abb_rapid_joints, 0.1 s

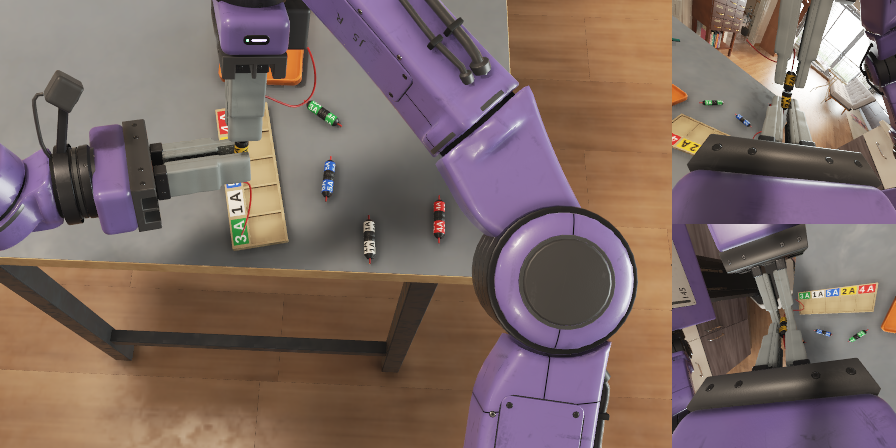R joints 114 22 85 57 20 -158 -161, 521 -125 209, -39 17 -90, 92 10 -38, 11. L joints 114 31 64 103 45 -22 92, 503 -111 169, 12 -98 -15, -92 -17 36, 11. Torso joints 576. Camera 200 -170 769, 36 -4 -93, -11 -99 0
T_ROB_R: MoveAbsJ [114.0,21.8,84.5,56.8,19.6,-157.6,-160.5], vmax, fine, tool0;
T_ROB_R: g_MoveTo 11.4;
T_ROB_L: MoveAbsJ [113.8,31.4,64.4,103.2,44.8,-22.5,91.6], vmax, fine, tool0;
T_ROB_L: g_MoveTo 10.8;
Set_torso [575.9];

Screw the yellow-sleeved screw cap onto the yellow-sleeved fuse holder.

T_ROB_R: MoveAbsJ [114.1,21.7,84.4,56.8,19.6,-157.6,-160.4], vmax, fine, tool0;
T_ROB_R: g_MoveTo 0.0;
T_ROB_L: MoveAbsJ [113.9,31.4,64.3,103.3,44.7,-22.5,91.6], vmax, fine, tool0;
T_ROB_L: g_MoveTo 0.0;
